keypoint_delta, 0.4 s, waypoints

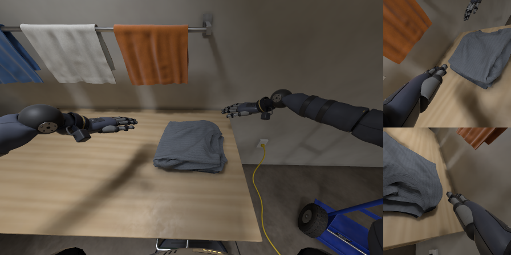R 253 467 493, -1 100 9, -81 -6 59, 29, tips 56 104 74, 27 143 97, 4 154 102, -17 144 98, -40 122 86. L -294 402 317, 2 100 1, -48 2 -88, 30, tips 55 -104 74, 26 -144 97, 5 -153 102, -17 -145 97, -40 -123 85. Base. Head 0 46. Camera 1395, 0 72 70, 100 0 0

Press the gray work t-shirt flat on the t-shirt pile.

R452502491482502510488497502t501500500i500500500m500500500r500500500l500500500 L550511486511502519518495503t500500500i500500500m500500500r500501500l500501501 B500500500
